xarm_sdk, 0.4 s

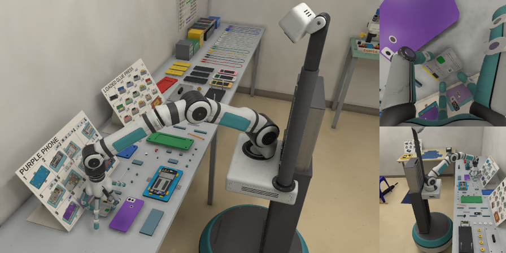R 615 417 27, 0 -1 -100, 100 0 0, 70, tips 0 -43 145, 113 -37 129, 25 34 145, -25 35 145, -113 -37 129. Base. Camera 33 1184 1033, 23 -79 -57, -96 -29 1
arm.set_servo_cartesian([615.5, 416.9, 26.8, -179.8, 0.4, 90.2])
arm.set_gripper_position(374)
arm.move_thumb(0.0, -42.7, 144.9)
arm.move_index(112.5, -36.5, 129.2)
arm.move_middle(25.4, 34.0, 144.8)
arm.move_ring(-25.5, 34.9, 144.9)
arm.move_little(-112.7, -36.8, 129.2)
base.move(0.0, 0.0, 0.0)

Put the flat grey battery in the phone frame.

arm.set_servo_cartesian([617.5, 419.7, 16.3, -180.0, 0.0, 90.7])
arm.set_gripper_position(372)
arm.move_thumb(0.0, -42.8, 144.9)
arm.move_index(112.5, -36.5, 129.3)
arm.move_middle(24.7, 33.4, 144.2)
arm.move_ring(-25.4, 34.9, 145.0)
arm.move_little(-113.0, -36.2, 128.9)
base.move(0.0, -0.2, 0.0)
